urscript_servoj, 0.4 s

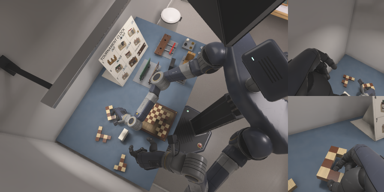R joints 5 50 -67 52 -3 -87 147, 648 -146 61, 55 2 -83, 3 -100 0, 9, tips 15 30 124, 15 64 125, 7 45 62, -10 43 55, -22 42 51. L joints 29 80 -30 100 60 -103 71, 522 101 502, 13 -63 -77, -98 -20 0, 39, tips 15 -10 124, 16 -83 125, 6 -44 74, -10 -40 66, -22 -40 59. Torso joints 640. Base. Camera 538 155 1208, -11 -33 -94, -97 24 2
servoj([0.0847, 0.8717, -1.1618, 0.9022, -0.0542, -1.5125, 2.5689]) # right
rq_move(231) # right
set_thumb([0.015, 0.030, 0.124]) # right
set_index([0.015, 0.064, 0.125]) # right
set_middle([0.007, 0.045, 0.062]) # right
set_ring([-0.010, 0.043, 0.055]) # right
set_little([-0.022, 0.042, 0.051]) # right
servoj([0.5005, 1.3968, -0.5177, 1.7469, 1.0414, -1.7916, 1.2374]) # left
rq_move(153) # left
set_thumb([0.015, -0.010, 0.124]) # left
set_index([0.016, -0.083, 0.125]) # left
set_middle([0.006, -0.044, 0.074]) # left
set_ring([-0.010, -0.040, 0.066]) # left
set_little([-0.022, -0.040, 0.059]) # left
set_torso([0.640])
set_base([0.000, 0.000, 0.0000])

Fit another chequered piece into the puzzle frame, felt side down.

servoj([0.2756, 0.8720, -1.2332, 1.1673, -0.0342, -1.4727, 2.3415]) # right
rq_move(255) # right
set_thumb([0.017, 0.049, 0.118]) # right
set_index([0.018, 0.046, 0.118]) # right
set_middle([0.007, 0.045, 0.063]) # right
set_ring([-0.011, 0.044, 0.055]) # right
servoj([0.5016, 1.3931, -0.5190, 1.7495, 1.0402, -1.7902, 1.2370]) # left
rq_move(152) # left
set_index([0.016, -0.084, 0.125]) # left
set_middle([0.006, -0.043, 0.074]) # left
set_little([-0.021, -0.040, 0.059]) # left
set_torso([0.641])
set_base([0.000, 0.000, 0.0001])
